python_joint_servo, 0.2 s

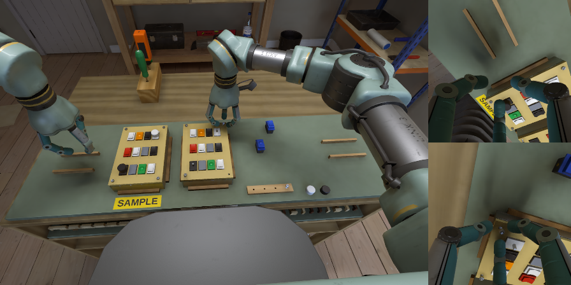R joints 85 16 -91 75 -127 104 38, 571 -67 84, 0 0 -100, -98 21 0, 26, tips 0 -20 147, 18 11 147, -19 11 147. L joints 98 61 -98 112 -121 106 17, 446 325 148, 0 0 -100, 100 -1 0, 37, tips 0 27 146, 23 -14 147, -23 -14 147. Torso joints 325. Base. Head -4 52. Camera 101 -3 577, 61 -4 -79, -7 -100 0
right.servo_j([1.487, 0.280, -1.595, 1.304, -2.210, 1.821, 0.668])
right.gripper.move(0.026)
right.move_thumb(0.000, -0.020, 0.147)
right.move_index(0.018, 0.011, 0.147)
right.move_middle(-0.019, 0.011, 0.147)
left.servo_j([1.705, 1.064, -1.708, 1.961, -2.104, 1.842, 0.302])
left.gripper.move(0.037)
left.move_thumb(0.000, 0.027, 0.146)
left.move_index(0.023, -0.014, 0.147)
left.move_middle(-0.023, -0.014, 0.147)
torso.move(0.325)
base.move(0.000, 0.000, 0.000)
head.move(-0.067, 0.909)

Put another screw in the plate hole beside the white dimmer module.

right.servo_j([1.523, 0.285, -1.592, 1.319, -2.195, 1.850, 0.662])
right.gripper.move(0.024)
right.move_index(0.017, 0.010, 0.147)
right.move_middle(-0.018, 0.010, 0.147)
left.move_thumb(0.000, 0.026, 0.146)
left.move_index(0.022, -0.013, 0.146)
left.move_middle(-0.023, -0.013, 0.146)
